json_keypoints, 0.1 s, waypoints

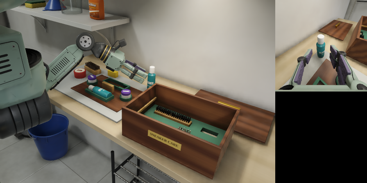R 720 42 89, 53 -69 -50, -79 -61 0, 54. Base. Camera 72 -437 462, 69 53 -49, 62 -79 3
{"arm": {"points": [657.0, 124.3, 148.6, 749.7, 64.3, 88.8, 690.9, 19.0, 89.0]}, "base": [0.0, 0.0, 0.000]}

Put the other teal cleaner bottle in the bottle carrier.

{"arm": {"points": [674.5, 101.0, 130.2, 766.5, 40.8, 70.2, 709.5, -3.3, 70.3]}, "base": [-0.1, 0.3, 0.001]}
